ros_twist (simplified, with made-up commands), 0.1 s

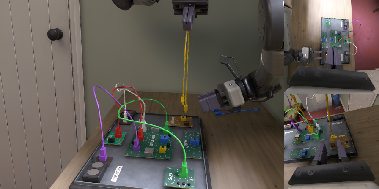R 182 -44 101, -57 72 -40, 78 62 0, 30. L 135 -3 329, -58 -33 -75, -50 87 0, 1. Base. Camera -476 -478 344, 66 70 -27, 73 -68 1

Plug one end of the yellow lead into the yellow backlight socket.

right_twist: {linear: {x: 0.000, y: 0.000, z: 0.000}, angular: {x: 0.00, y: 0.00, z: 0.00}}
right_gripper: {position: 0.030}
left_twist: {linear: {x: 0.000, y: 0.000, z: 0.000}, angular: {x: 0.00, y: 0.00, z: 0.00}}
left_gripper: {position: 0.000}
cmd_vel: {linear: {x: 0.000, y: 0.000}, angular: {z: 0.00}}
